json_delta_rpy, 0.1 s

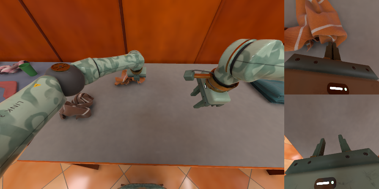R 460 -218 914, 27 0 -96, 96 -2 27, 44. L 737 31 798, 43 -1 -90, -3 -100 0, 2. Base. Head 0 48. Camera 218 0 1214, 67 0 -74, 0 -100 0

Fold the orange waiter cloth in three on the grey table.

{"left": {"position": {"x": -2.3, "y": -0.4, "z": 6.8}, "rotation": {"roll": -0.3, "pitch": -0.5, "yaw": -0.7}, "grip": 0.00}}
